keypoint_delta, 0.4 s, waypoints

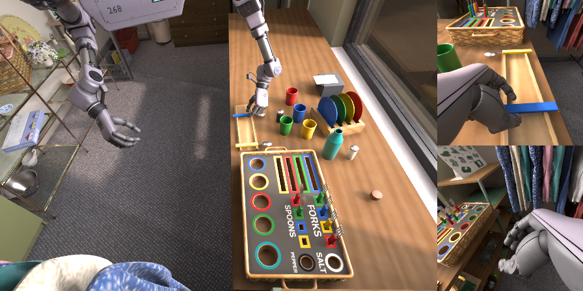R -357 578 556, 71 69 14, 7 14 -99, 26, tips 15 26 125, 22 67 125, 5 67 125, -13 68 122, -33 68 109. L 86 816 895, -54 84 -6, -26 -10 96, 14, tips 15 -26 125, 22 -66 126, 5 -44 74, -11 -40 66, -27 -38 59. Base. Camera 851, -7 77 64, 100 9 0

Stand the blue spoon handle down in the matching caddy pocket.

R500500500500501495500499504t500500500i500500500m500500500r500500500l500500500 L500506500501500496499500504t500498500i500502500m500500500r500499500l500499499 B500500500
